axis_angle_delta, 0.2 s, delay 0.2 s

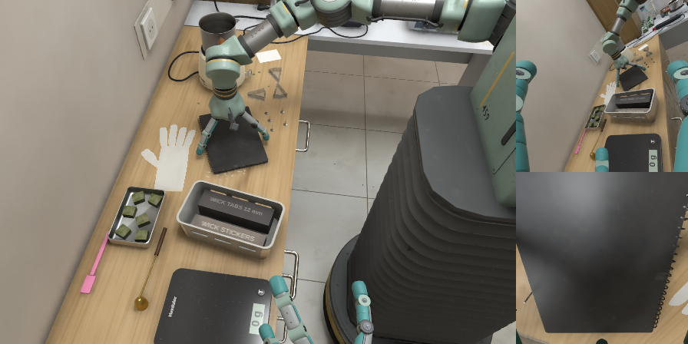R 634 -192 14, 0 1 -100, 99 -12 0, 142, tips 0 -106 130, 92 53 132, -91 52 132. L 415 363 326, 40 -91 -7, -91 -40 -10, 142, tips 0 82 147, 71 -41 147, -71 -41 147. Camera 448 533 836, 8 -59 -80, -99 -14 0

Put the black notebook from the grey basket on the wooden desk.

right position: 0.0 0.0 -1.1; thumb: 0.0 0.9 0.7; index: -0.8 -0.4 0.4; middle: 0.6 -0.4 0.4
left position: 0.0 0.0 0.0; rotation: 0.63 -0.78 -0.04 0.1
